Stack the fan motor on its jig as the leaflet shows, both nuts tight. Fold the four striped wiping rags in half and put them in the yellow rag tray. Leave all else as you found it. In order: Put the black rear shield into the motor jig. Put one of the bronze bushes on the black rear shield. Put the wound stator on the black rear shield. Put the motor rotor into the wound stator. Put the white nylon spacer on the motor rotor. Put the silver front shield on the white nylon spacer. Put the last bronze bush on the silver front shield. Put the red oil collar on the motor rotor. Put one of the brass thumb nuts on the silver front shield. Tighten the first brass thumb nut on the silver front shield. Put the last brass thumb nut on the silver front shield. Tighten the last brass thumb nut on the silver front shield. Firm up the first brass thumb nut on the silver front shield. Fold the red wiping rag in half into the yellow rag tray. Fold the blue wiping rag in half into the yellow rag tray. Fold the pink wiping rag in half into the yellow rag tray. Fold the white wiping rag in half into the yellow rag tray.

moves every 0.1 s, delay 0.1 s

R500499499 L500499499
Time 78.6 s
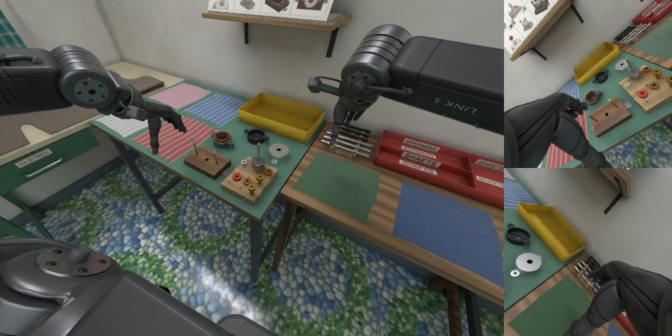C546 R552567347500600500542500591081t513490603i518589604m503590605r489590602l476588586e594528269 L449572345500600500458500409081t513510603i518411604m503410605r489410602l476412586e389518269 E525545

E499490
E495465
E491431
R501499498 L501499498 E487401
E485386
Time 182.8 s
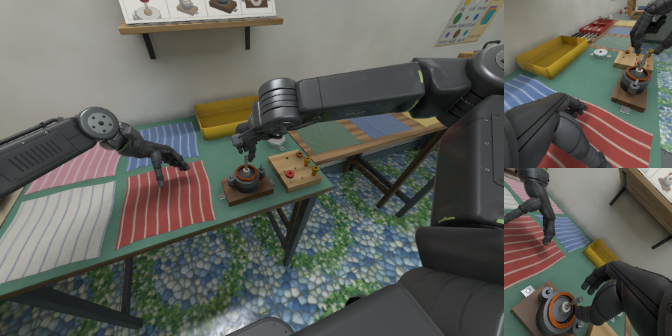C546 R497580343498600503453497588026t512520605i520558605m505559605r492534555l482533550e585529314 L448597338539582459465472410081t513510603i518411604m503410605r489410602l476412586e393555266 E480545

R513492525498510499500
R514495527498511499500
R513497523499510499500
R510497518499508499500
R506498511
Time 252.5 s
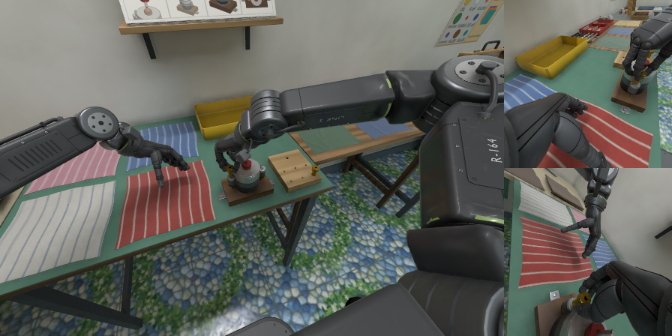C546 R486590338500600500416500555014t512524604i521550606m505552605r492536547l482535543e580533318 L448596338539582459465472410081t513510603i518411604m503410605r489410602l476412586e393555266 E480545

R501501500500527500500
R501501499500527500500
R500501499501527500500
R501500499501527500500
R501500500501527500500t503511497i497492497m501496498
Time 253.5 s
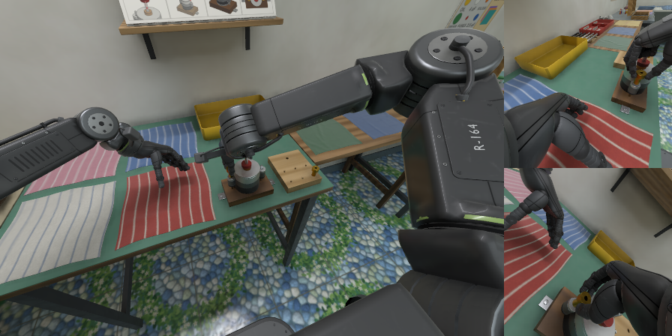C546 R486590338499600500471500596015t512524604i520550606m506552605r492536547l482535543e566525320 L448597338539582459465472410081t513510603i518411604m503410605r489410602l476412586e393555266 E480545

R501500499500527499500e462465486
R501500499500527500500e460466484
R501500499501527500500e462472485
R501500499501526500500e462476485
R501500499501526499500e464481486
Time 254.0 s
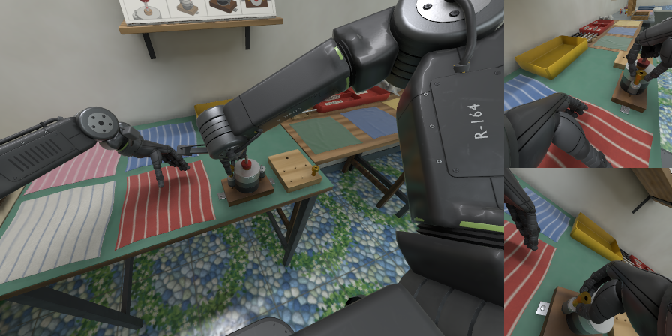C546 R486590338500600500506500600015t512524604i520551606m506552605r492536547l482535543e553511315 L448597338539582459465472410081t513510603i518411604m503410605r489410602l476412586e393555266 E480545

R501500499500526499500e464482484
R501500499500527500500e466487486
R501500499500527500500
R501500499500527500500
R501500499500526500500
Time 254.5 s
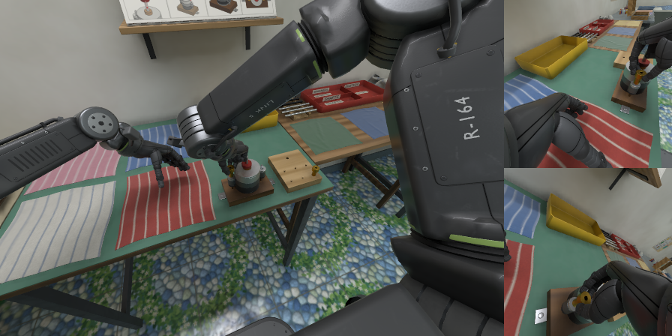C546 R486590339500600500541500591015t513524604i520551606m506552605r492536547l482535543e540505309 L448597338539582459465472410081t513510603i518411604m503410605r489410602l476412586e393555266 E480545

R501500499500525500500e478502497
R501500498500518500500
hold
hold
hold
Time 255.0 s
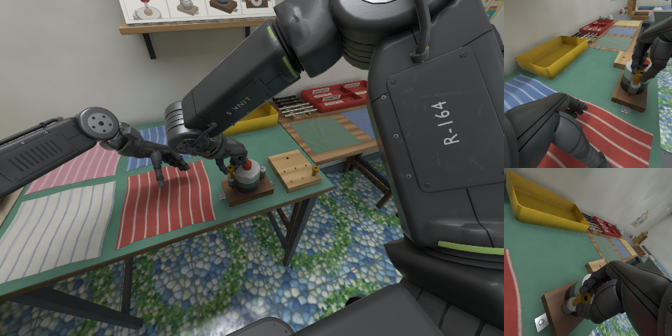C546 R487590338500600500565500576015t513524604i520551606m506552605r492536547l482535543e534505308 L448597338539582459465472410081t513510603i518411604m503410605r489410602l476412586e393555266 E480545

hold
Rt501509498i499493498m499497499
Rt500503500i500498500m500499500
Rt500499500i500501500m500501500
Rt500498500m501501500
Rt500498500i499502500m500502500
Rt500497500i499502500m500502500
R500500499t500497500i499503500m500504500
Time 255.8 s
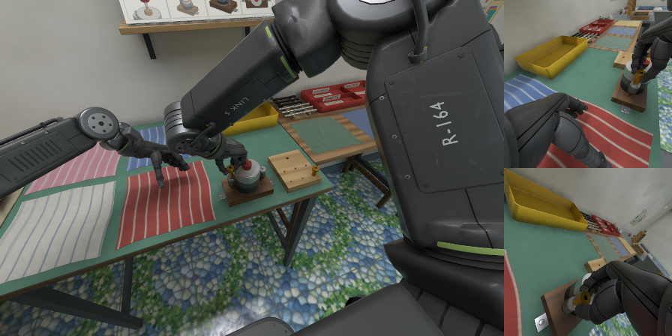C546 R486590338500600500566500575019t513522605i520553607m506554605r492536547l482535543e533505308 L448597338539582459465472410081t513510603i518411604m503410605r489410602l476412586e393555266 E480545

Rt500499500i500503499m500502500
Ri500502499
Ri500503499r500500501l500500501
R501499500500499500500r500500503l500499503
R501499500500490500500m500501500r500499503
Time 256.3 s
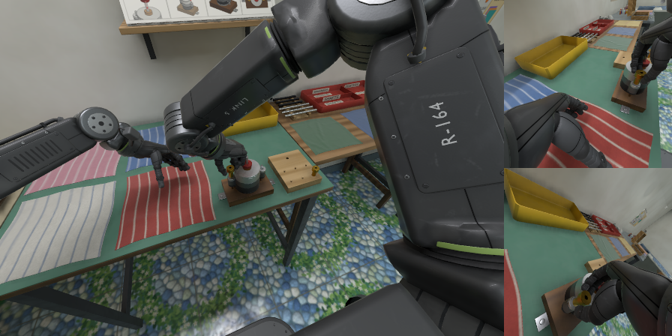C546 R486590338500600500566500575024t513520605i519557606m506557605r492536547l482535543e533505308 L448597338539582459465472410081t513510603i518411604m503410605r489410602l476412586e393555266 E480545

R501499500500478500500r500498505l501498505
R501500499500464500500i501500500r500499503e523494500
R501499499500453500500r500500503l501499503
R501500498500446500500t500501500r500500502e547504509
R500500498500443500500i500499500l500500501e563523521
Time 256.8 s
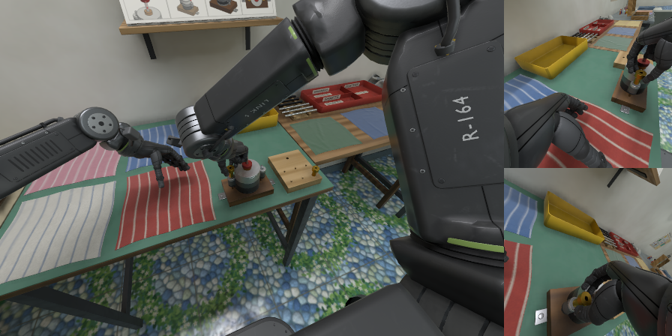C546 R486590339500600500533500594025t513520605i520558605m506558605r492535553l482532549e539503308 L448597338539582459465472410081t513510603i518411604m503410605r489410602l476412586e393555266 E480545

R500499498500442501500r500500501e571537525
R501499499500441501500r500500501e573545523
R502499500501441501500e567543515
R502499500501441501500
R501499500501441501500r500499501e549537505
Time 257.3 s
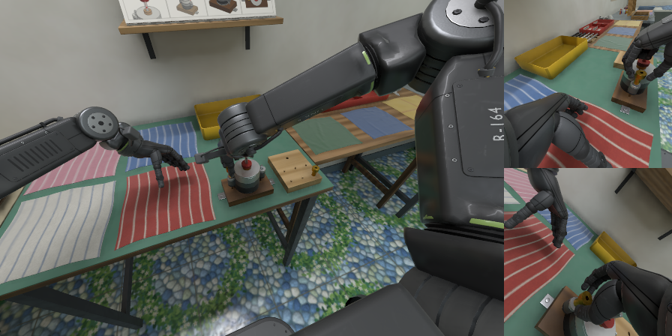C546 R486590338501600499457501590024t513521605i520557605m506558605r492534555l482532550e563514315 L448596338539582459465472410081t513510603i518411604m503410605r489410602l476412586e392555265 E480545

R501499500500443501500
R501499500500448502500
R501499501500457502500
R500498501500471502500
R499498500500484502500
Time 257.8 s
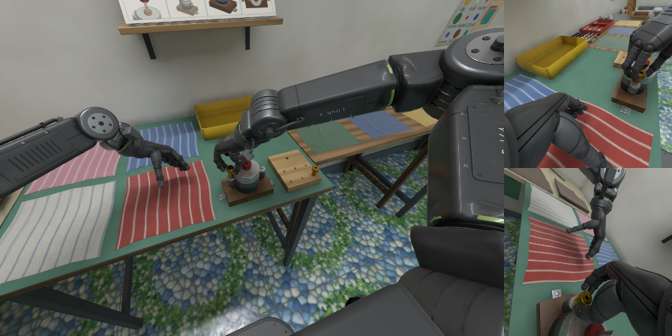C546 R486590338501600500409501542024t513521605i520557605m506558605r492534556l482532550e578525316 L448597338539583459465472410081t513510603i518411604m503410605r489410602l476412586e392555266 E480545

hold
R500499499
hold
hold
hold
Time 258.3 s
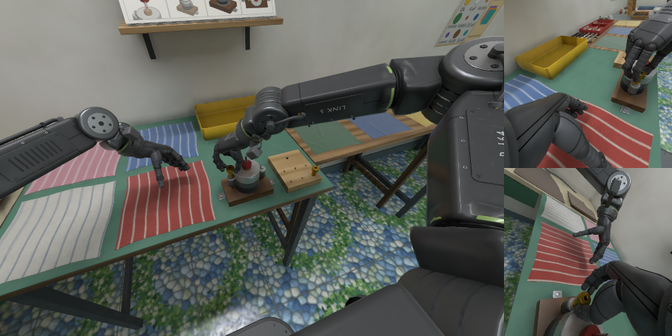C546 R486590338500600500406500533024t513521605i520557605m506558605r492534556l482532550e579528317 L448597338539582459465472410081t513510603i518411604m503410605r489410602l476412586e392555266 E480545

Rt500503500i500497500m500498500
Rt500506500i500495500m500496500
Ri500495500m500496500
Rt500500499i500495500m500495500
Rt500499499m500495500
Rt500504499i500499499m499500500
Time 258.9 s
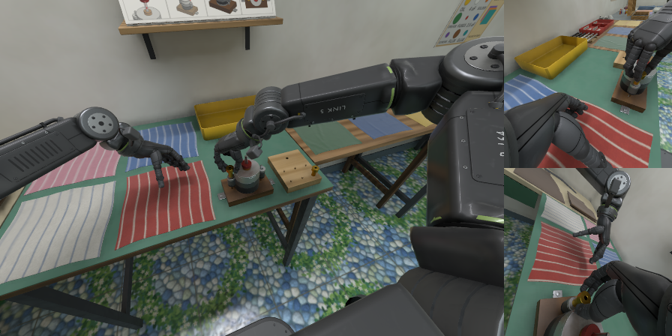C546 R486590338500600500406500533018t513522605i520553606m506553605r492534556l482532550e579528317 L448597338539583459465472410081t513510603i518411604m503410605r489410602l476412586e392555266 E480545

Rt501512498i499497499m499499499r500500499
Rt502519495i499494498m499496498r500500497l500500498
R500500499500501500500t502522493i498491497m500493497l501500498
R500500499500507500500m500492497
R499500499500515500500t501519494r500500498l501501498
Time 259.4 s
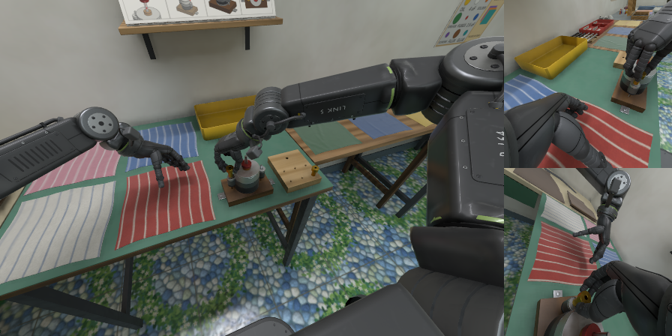C546 R486590338500600500406500533015t513525604i520552605m505553605r492534553l482532548e579528317 L448597338539583459465472410081t513510603i518411604m503410605r489410602l476412586e392555266 E480545

R500500500500524500500r500500498
R500500500500532500500r500500498l500500498
R500499500501537500500r500500498l500500498
R500499500501539500500
R500499500501540500500t503519494r500500498l500500498e475487503
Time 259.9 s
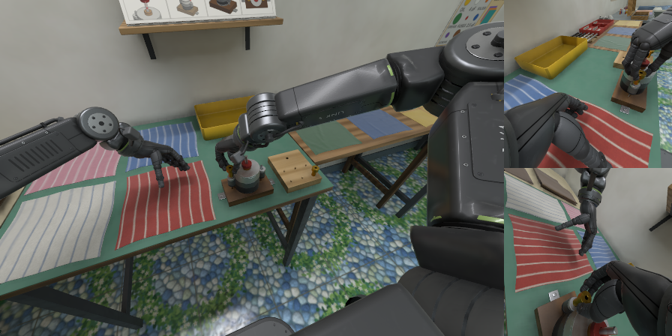C546 R486590338500600500423501564014t511525604i520552605m505553605r492533550l482533545e577524316 L448597338539582459465472410081t513510603i518411604m503410605r489410602l476412586e393555266 E480545

R500499500500540500500
R500499500501540500500
R500499500501540500500r500501499l500501499
R500500500501540500500
R500500500500540500500e460483498
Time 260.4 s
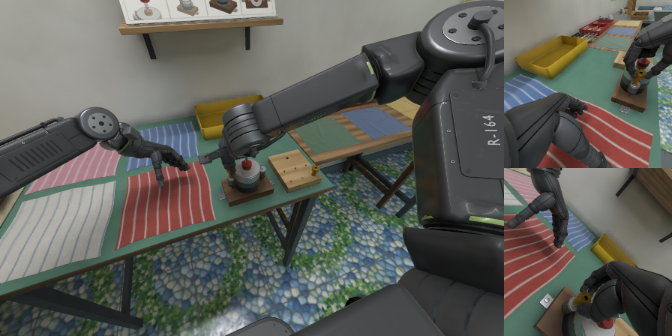C546 R486590338500600500466500594015t511525605i520552605m505553605r492534549l482534544e567519317 L448597338539582459465472410081t513510603i518411604m503410605r489410602l476412586e393555266 E480545

R500500499500539500500e454473490
R501499499500539500500t505519493r499501499l500501499e448464482
R501499499501540500500e447466479
R501499500501540500500e447471478
R501499500501540499500
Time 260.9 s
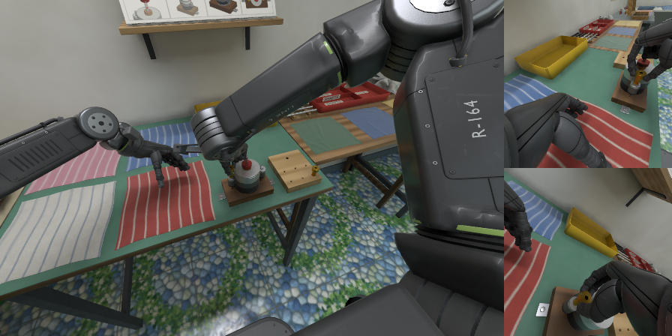C546 R486590338500600499513501599014t511525604i520552605m505553605r491535548l482535543e550510314 L448597338539582459465472410081t513510603i518411604m503410605r489410602l476412586e393555266 E480545

R501499500500539499500e460493489
R501499499500535500500
R501499499500529500500e474500494
R501499499500520500500
hold
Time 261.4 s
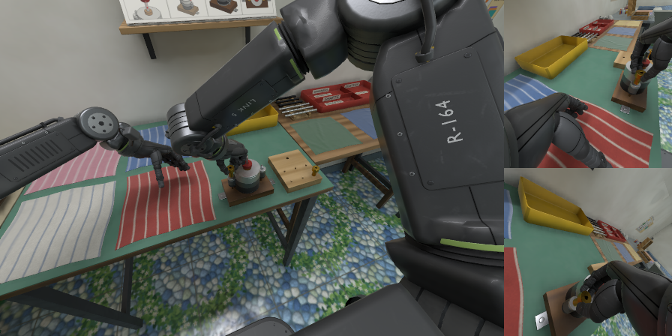C546 R486590338500600500561500579014t512525604i520552605m505553605r491535547l482535542e536505309 L448597338539582459465472410081t513510603i518411604m503410605r489410602l476412586e393555266 E480545

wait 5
Rt503518494m500492496r500501499
R502499500
hold
hold
Rt502514496i499493498m499494497
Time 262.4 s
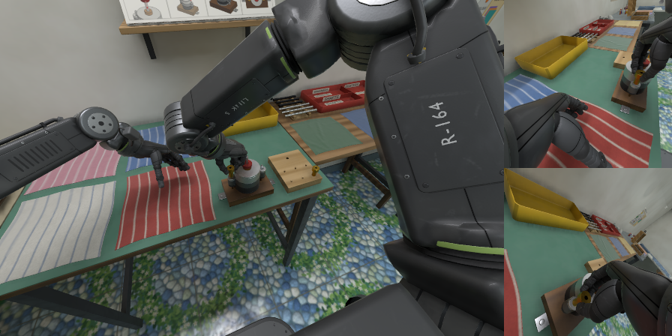C546 R487590338500600500566500575015t512525604i520552605m505552605r491536547l482535542e533505308 L448597338539582459465472410081t513510603i518411604m503410605r489410602l476412586e393555266 E480545

Rt501505499i500498499m500498499
Rt500499500i500501500m500501500
Ri500502500m501502500
Rt500499499i500502500m500502500
Rt500499500i500503500m500503500
R501500500t500498500i500503500
hold
R501500499500498500500
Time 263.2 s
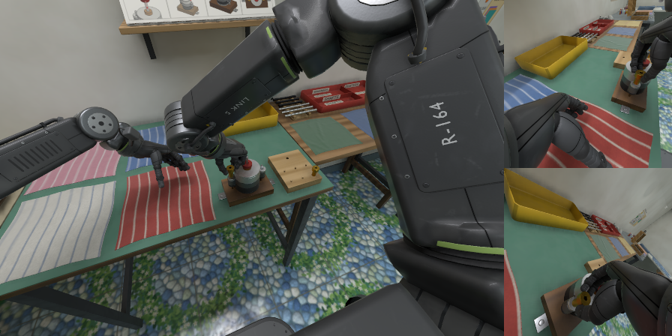C546 R487590339500600500566500575022t512521605i520555605m505556605r491536547l482535542e533505308 L448597338539582459465472410081t513510603i518411604m503410605r489410602l476412586e393555266 E480545

R501500499500489500500
R501499499500478500500
R501499499500464500500r500500501e523494500
R501499499500453500500i500501500l500500502
R500499499500446500500t501500500m500501500r500498505l500499502e547504509
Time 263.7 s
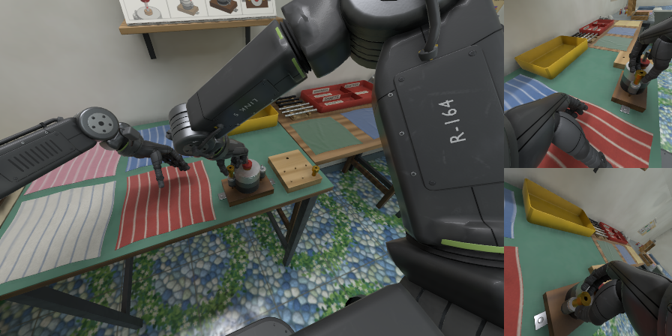C546 R487590339500600500551500586023t512520605i520556605m505557605r491536547l482535542e537504308 L448597338539582459465472410081t513510603i518411604m503410605r489410602l476412586e393555266 E480545

R500500498500443501500l501497503e563523520
R500500498500442501500r500499503l501498504e571537525
R501500499500441501500r500500502l500499503e571541520
R502499500501441501500t500501500r500500502l500500502e566542514
R502499499501441501500l500500501
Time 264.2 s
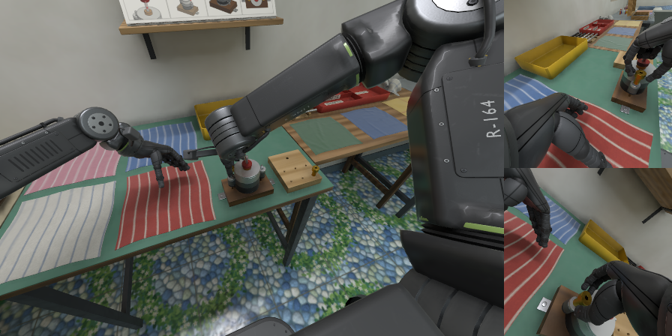C546 R486591338501600499487501599025t513520605i520557605m505557605r491534551l482532546e558511314 L448597338539582459465472410081t513510603i518411604m503410605r489410602l476412586e393555266 E480545

R501498499501441501500r500500502l501500501e549534504
R501498500500443501500l501500501e540534503
R500499501500448502500r500500502l500500501
R500499501500457502500l500500501
R500499501500471502500l500500501
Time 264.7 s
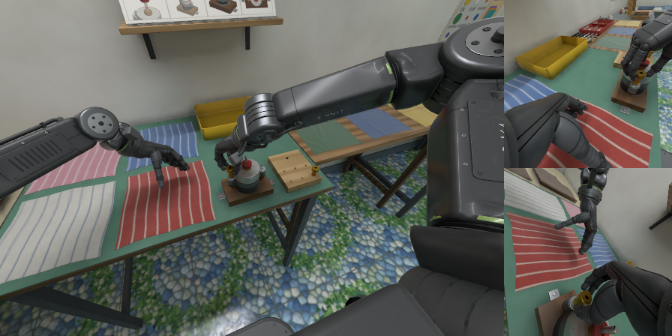C546 R486590338502600500417502556024t513521605i520557605m505558605r492534554l482532548e577524316 L448597338539583459465472410081t513510603i518411604m503410605r489410602l476412586e392555266 E480545

R500498500500484502500l500500501
hold
hold
hold
hold
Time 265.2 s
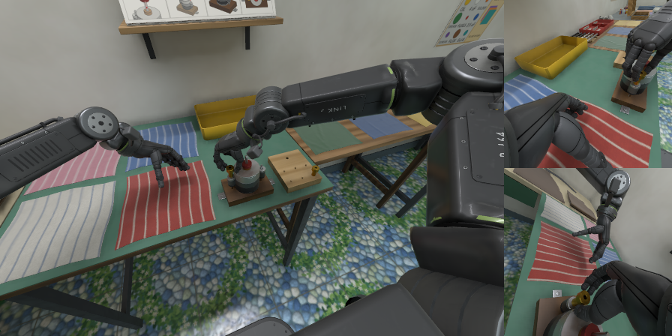C546 R486590338500600500406500533024t513521605i520557605m505558605r492534555l482532550e580528317 L448596338539583459465472410081t513510603i518411604m503410605r489410602l476412586e393555266 E480545

Rt500503500i500498500m500498500
Rt500505500i500495500m500496500
Rt500505500
Rt499500500i500495500m500496501
Ri499500500m500496501
Rt500499500m500495501
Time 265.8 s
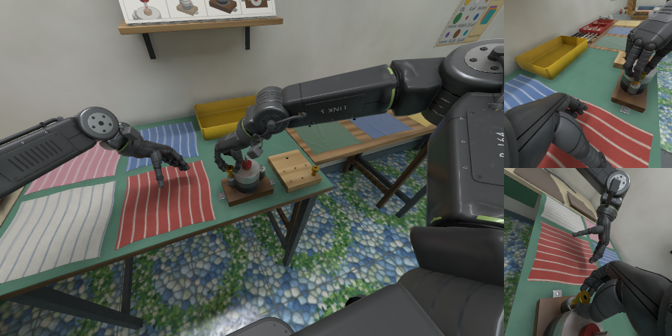C546 R486590338500600500406500533018t513524605i520554606m505554605r492534555l482532550e580528317 L448596338539583459465472410081t513510603i518411604m503410605r489410602l476412586e392555266 E480545

Rt500503499i500498499m500499499
Rt501511498i500494499m500497498r500500499
Rt502517495i499492498m499494496r500500497l501501498
Rt502517495i499492498m499493497
R500500499500501500500t501513496i499493498m500494497
R500500499500507500500r500500498l500500498
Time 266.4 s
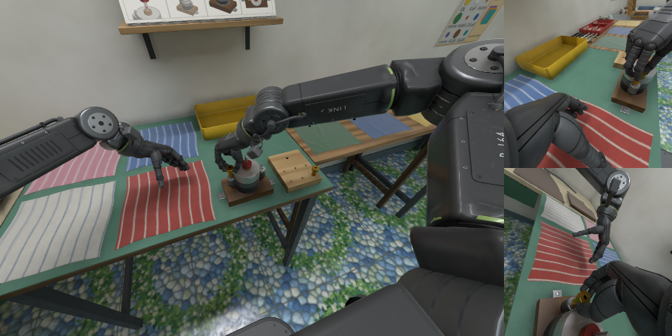C546 R486590338500600500406500533015t513525604i520553605m505552605r492534553l482533548e580528317 L448596338539583459465472410081t513510603i518411604m503410605r489410602l476412586e392555266 E480545

R500500499500515500500r500500498
R500499499500524499500r500500498l500500498
R500499499500532500500
R500499499501537500500m499494498r500500498l501501498e483484500
R500499499501539500500t503514496
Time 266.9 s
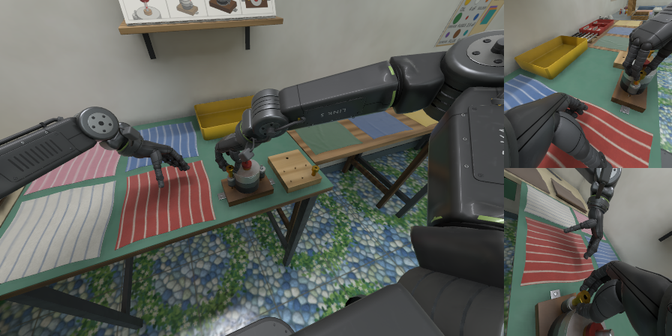C546 R486590338500600499414501552015t512525604i521552605m506552605r492534551l482533546e578525316 L448597338539582459465472410081t513510603i518411604m503410605r489410602l476412586e393555266 E480545

R500499499501540500500t503515495i498492497m499493497r500501498l500501498
R500499499501540500500t503517495i498491497m500492497r500501498
R500499500501540500500t503518494
R500499500501540500500r500501499l500501499e466488504
R500499500500540500500i498491497
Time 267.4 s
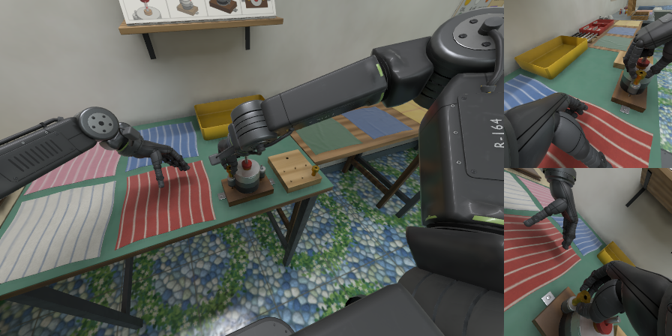C546 R486590338500600500452500588014t512525604i520552605m506552605r492535548l482534543e570521317 L448597338539582459465472410081t513510603i518411604m503410605r489410602l476412586e393555266 E480545

R500499499500540500500e460483499
R500500499500539500500e454474491
R500500499501539500500e448466483
R500499500501540500500e447466479
R501499500500540500500e447471478
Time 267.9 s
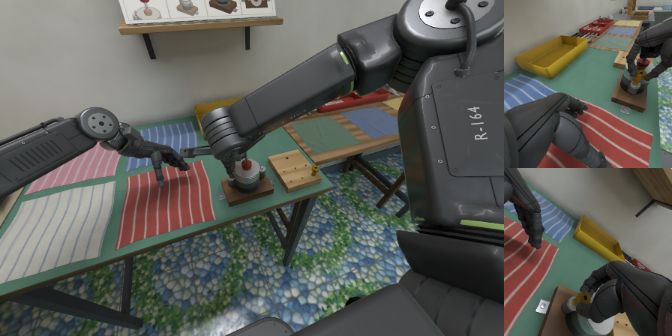C546 R486590338500600500502500600014t512525604i520552605m506551605r492536547l482535543e554513316 L448597338539582459465472410081t513510603i518411604m503410605r489410602l476412586e393555266 E480545

R501499500500541500500
R501499500500540500500
R501499500500536500500e468500494
R501500500500529500500e472499493
R500499500500520500500t505519494
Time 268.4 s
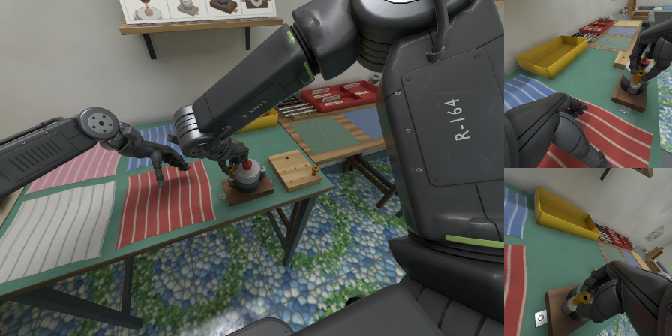C546 R487590339500600500552500585014t512524604i520551605m506551605r492536547l482535543e538506310 L448597338539582459465472410081t513510603i518411604m503410605r489410602l476412586e393555266 E480545

hold
hold
hold
hold
hold
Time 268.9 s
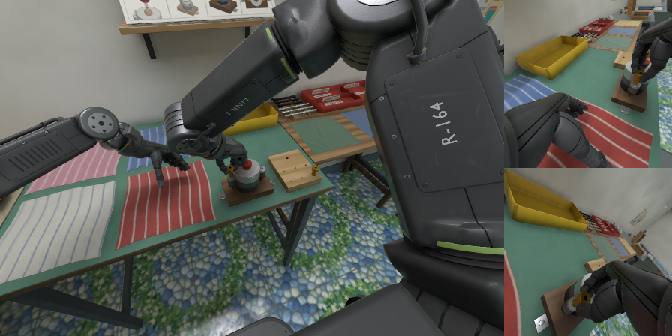C546 R487590339500600501566500575014t512524605i520551605m506551605r492536547l482535543e533505308 L448597338539582459465472410081t513510603i518411604m503410605r489410602l476412586e393555266 E480545

Rt502510498i499496499m500496499
Rt501500500i500499500m500499500
Rt500499500i500501500m500501500
Rt500499500i500502500m500502500
Rt501499500i500503500m500503500
R501500499t501498500i500503500m500503500
Rt501497500i500503500m500503500
hold
Rt500500499i500502500m500502500r500499504l500500502
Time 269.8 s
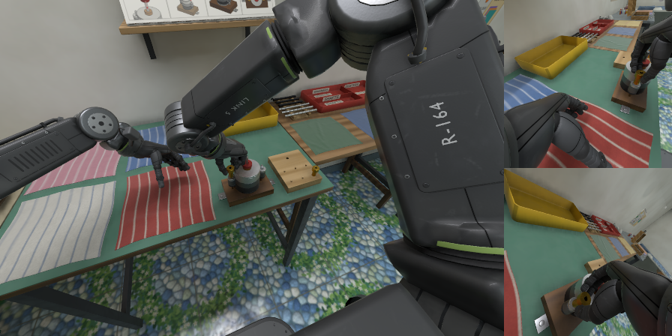C546 R487590339500600500566500575022t512520605i520555605m506555606r492536547l482535543e533505308 L448597338539582459465472410081t513510603i518411604m503410605r489410602l476412586e393555266 E480545

Rr500499503l500498504
R501500499500494500500l500499503
R501500499500484500500t500501500r500500502
R501499499500471500500l500500501
R501499499500458500500
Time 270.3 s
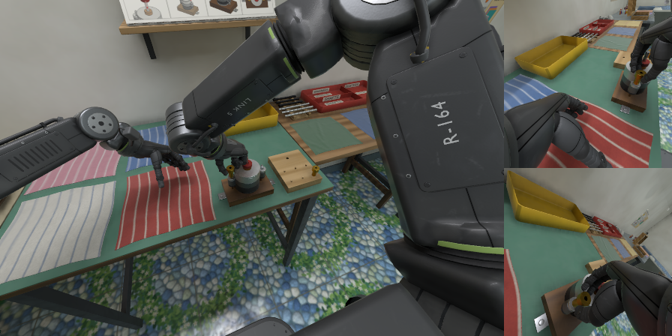C546 R487590339500600500562500578024t512520604i520557605m506557606r492535551l482534546e534505308 L448597338539582459465472410081t513510603i518411604m503410605r489410602l476412586e393555266 E480545

R500499499500449500500r500500502l500500501
R500499498500444500500l500500501e555513514
R500499498500442500500l500500501e565527521
R501500499500441500500r500499502l501499502e570538522
R501499500500441501500l501499502e569544518
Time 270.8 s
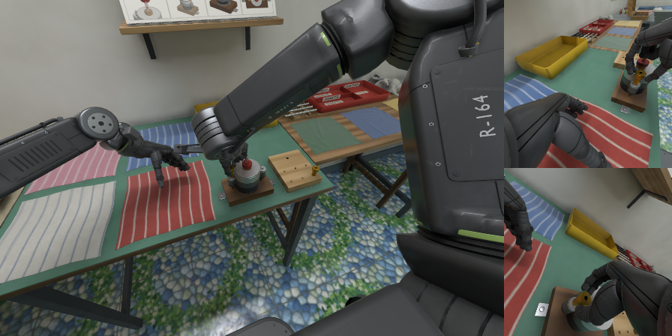C546 R486590339501600499503501600024t512521604i520557605m506557606r492535553l481534547e550507312 L448597338539582459465472410081t513510603i518411604m503410605r489410602l476412586e393555266 E480545

R501499500500441501500l500500501
R501499499501441501500r500500501l500500501
R501499499501441501500
R501499500501445502500
R501499500500452502500
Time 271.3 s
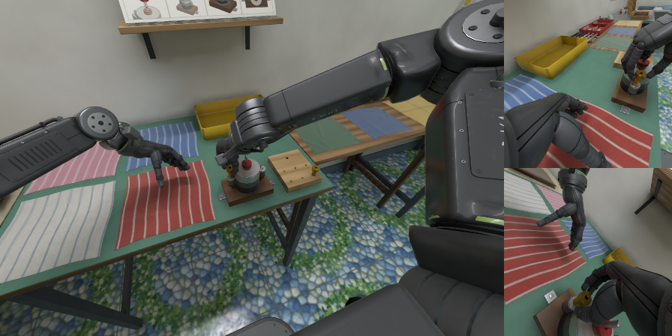C546 R486590338502600500431502573024t512521604i520557605m506557606r492534555l482533550e572519315 L448596338539583459465472410081t513510603i518411604m503410605r489410602l476412586e392555266 E480545

R500498501500464503500
R500498501500478502500
hold
hold
hold
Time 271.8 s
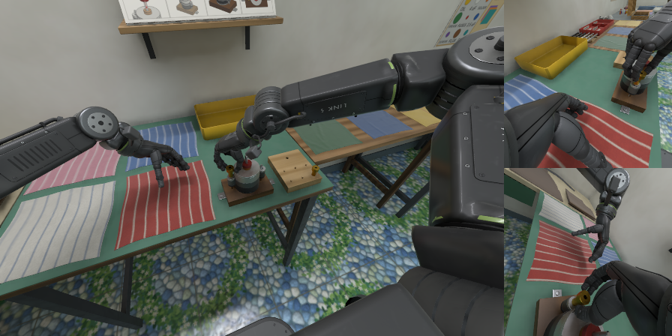C546 R486590338500600500406500534024t512521604i520557605m506557606r492534555l482533550e579525316 L448596338539582459465472410081t513510603i518411604m503410605r489410602l476412586e392555266 E480545

hold
hold
Rt500505500i500495500m500494500
hold
Ri500495500m500494500
Rt501500500i500499500m500498499
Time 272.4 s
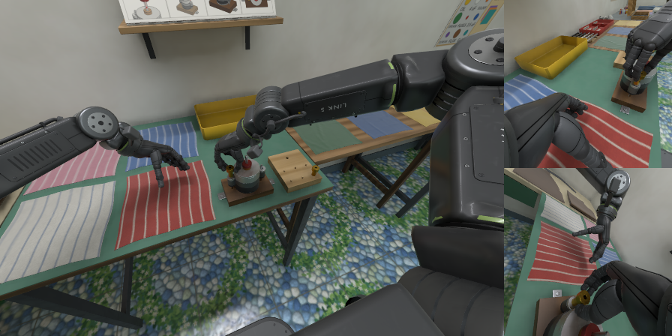C546 R486590339500600500406500533018t512523604i520554605m506554606r492534555l482533550e579525316 L448596338539582459465472410081t513510603i518411604m503410605r489410602l476412586e393555266 E480545

Rt501507498i500496499m499496498r500500499
Rt501514496i499493498m499493497r500500498l500500498
Rt502519494i499491497m499491496
Rt502517494r500500497l501500498
R500499498500503500500t502518495i498490497l501501498
R500499498500510500500t502517494r500500498e499500501
R500499498500519500500r500500498l500500498e496498501
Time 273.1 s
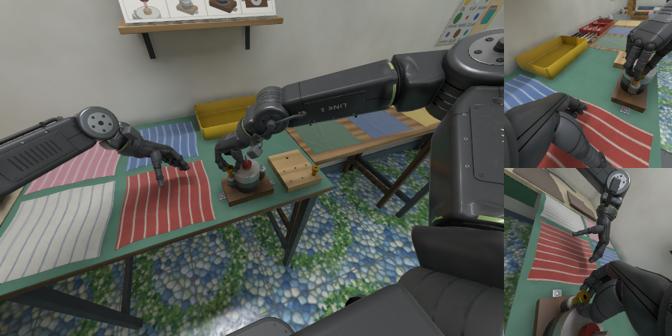C546 R486590339500600500406500534014t512525604i520553605m505551605r492534552l482533547e579525316 L448596338539582459465472410081t513510603i518411604m503410605r489410602l476412586e392555265 E480545

R500500498500528500500r500500498l500500498
R500499499500535500500
R499499499501538500500m500492497r500500498l500500498
R499499499501540500500
R499499499501540500500
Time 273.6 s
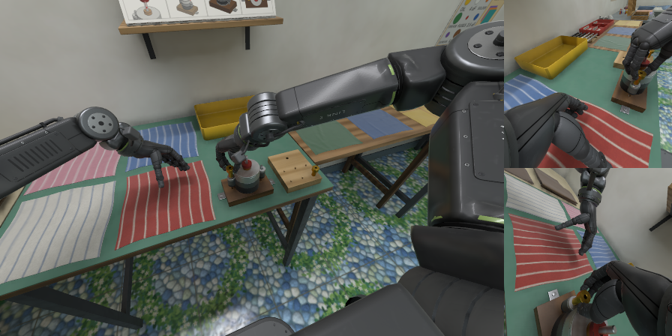C546 R487590338500600499423501564014t511526604i520553606m505551605r492534550l482534545e576523316 L448597338539582459465472410081t513510603i518411604m503410605r489410602l476412586e392555266 E480545

R500499499501540500500t504517495r499501499l500501499
R500499500501540500500
R500499499501540500500e463485502
R500499499501540500500e459482499
R500499499500540500500t505518494m500493497r500501499e454474493
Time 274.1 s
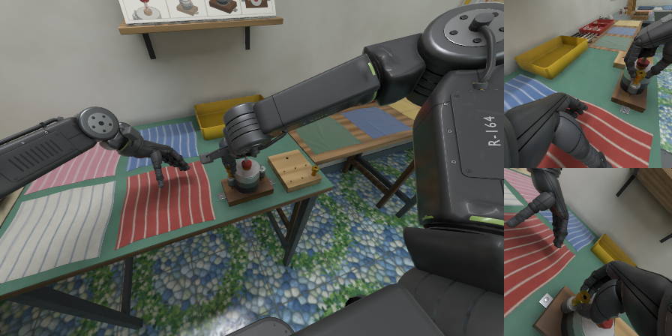C546 R486590339500600500466500594014t511525604i520552605m505551605r491534548l482535543e566519317 L448597338539582459465472410081t513510603i518411604m503410605r489410602l476412586e393555266 E480545

R500499500500540500500e451472489
R500499499500540500500e447469483
R500499500501541499500e445470479
R500499500501541499500e449478481
R500499500501541499500
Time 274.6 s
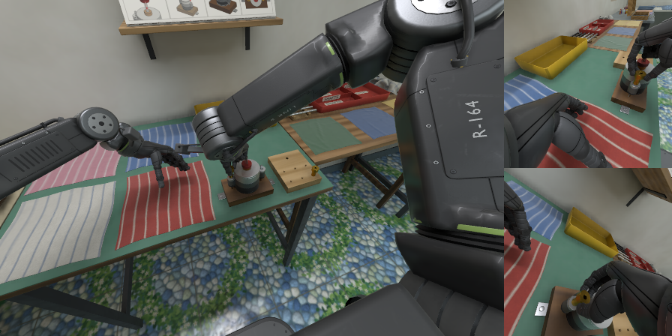C546 R487591338500600499518501598014t512525604i520552605m505551605r491535547l482535543e549509313 L448597338539583459465472410081t513510603i518411604m503410605r489410602l476412586e393555266 E480545

R500499500501538500500e463496491
R500499500500533500500e467497491
R500499500500525500500
hold
hold
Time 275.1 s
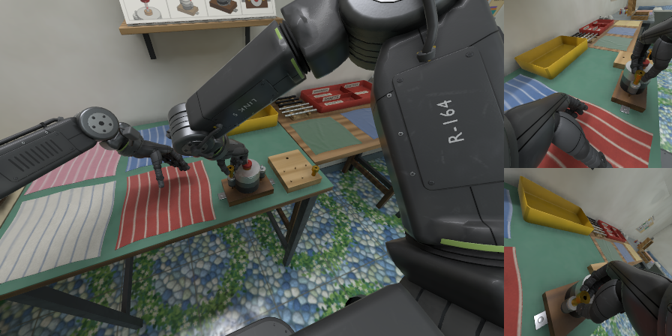C546 R487590339500600500561500579014t511524604i520552605m505551605r491535547l482535543e535505309 L448597338539582459465472410081t513510603i518411604m503410605r489410602l476412586e393555266 E480545

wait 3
Rt503510498i499495499m500497499
Rt501500500i500499500m500499500
Rt500499500i500501500m500501500
Rt500499500i500502500m500502500
Rt500499500i500503500m500503500
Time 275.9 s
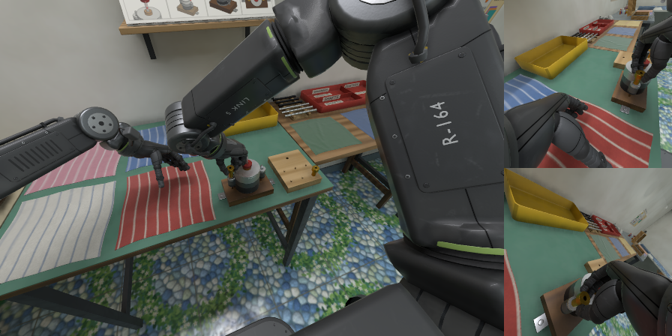C546 R487590339500600500566500575018t511522605i520553606m505552605r491535547l482535543e533505308 L448597338539582459465472410081t513510603i518411604m503410605r489410602l476412586e393555266 E480545

Rt501498500i500503500m500503500
Rt501497500i500503500m500503500
hold
Rt501500500i500502500m500503500r500500501l500499502
Rr500499503l500499503
R501500499500495500500l500499502
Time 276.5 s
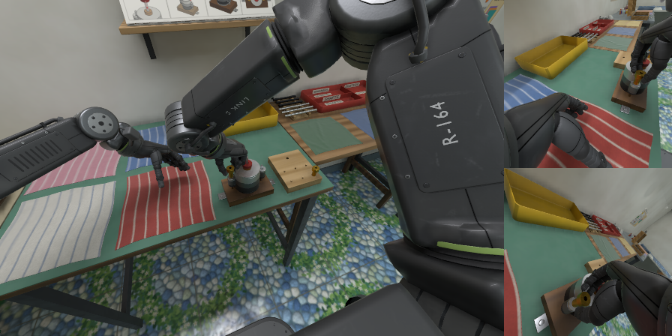C546 R487590339500600500566500575025t512519605i520557606m505557605r491535548l482534544e533505308 L448597338539582459465472410081t513510603i518411604m503410605r489410602l476412586e393555266 E480545

R501500499500485500500l500500501e506496498
R501500499500471500500r500500502l500500501
R501499500500458500500
R501499499500449500500l500500501e543502508
R501499499500444500500t501501500r500500502l500500501e556514516
